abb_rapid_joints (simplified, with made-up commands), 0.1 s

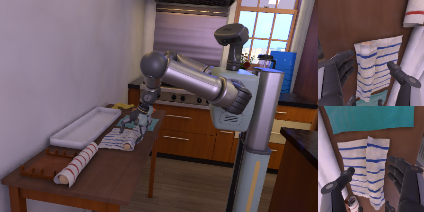R joints 111 25 -114 118 -69 -10 1, 522 -98 70, 34 -1 -94, -94 1 -34, 80, tips 0 -49 145, 23 47 147, 0 48 147, -23 48 147. L joints 111 21 -114 116 -67 -11 2, 525 71 71, 36 -1 -93, 93 -1 36, 79, tips 0 49 145, 23 -48 146, 0 -48 147, -23 -48 147. Torso joints 684. Base. Camera 268 1153 545, 11 -96 -27, -99 -13 8
T_ROB_R: MoveAbsJ [110.7,25.1,-113.6,117.9,-69.4,-10.4,1.3], v10, fine, tool0;
T_ROB_R: g_MoveTo 79.8;
T_ROB_R: Set_thumb [0.0,-49.5,145.0];
T_ROB_R: Set_index [23.0,47.4,146.8];
T_ROB_R: Set_middle [0.0,48.0,146.9];
T_ROB_R: Set_ring [-23.0,47.9,146.5];
T_ROB_L: MoveAbsJ [111.1,21.4,-114.1,116.5,-67.4,-10.9,2.3], v10, fine, tool0;
T_ROB_L: g_MoveTo 79.4;
T_ROB_L: Set_thumb [0.0,49.2,145.0];
T_ROB_L: Set_index [23.0,-47.9,146.2];
T_ROB_L: Set_middle [0.0,-47.9,146.6];
T_ROB_L: Set_ring [-23.0,-47.9,146.5];
Set_torso [684.3];
Set_base [0.0,0.0,0.0];

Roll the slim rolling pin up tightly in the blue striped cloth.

T_ROB_R: MoveAbsJ [108.4,24.7,-115.1,119.0,-68.3,-15.1,2.6], v150, fine, tool0;
T_ROB_R: g_MoveTo 80.2;
T_ROB_R: Set_thumb [0.0,-49.1,145.0];
T_ROB_R: Set_index [23.0,47.7,146.8];
T_ROB_R: Set_middle [0.0,47.7,146.9];
T_ROB_R: Set_ring [-23.0,47.4,146.4];
T_ROB_L: MoveAbsJ [109.0,20.6,-115.8,117.5,-66.4,-15.5,3.8], v150, fine, tool0;
T_ROB_L: g_MoveTo 79.9;
T_ROB_L: Set_thumb [0.0,48.9,144.9];
T_ROB_L: Set_index [23.0,-47.6,146.1];
T_ROB_L: Set_middle [0.0,-47.6,146.6];
T_ROB_L: Set_ring [-23.0,-47.4,146.5];
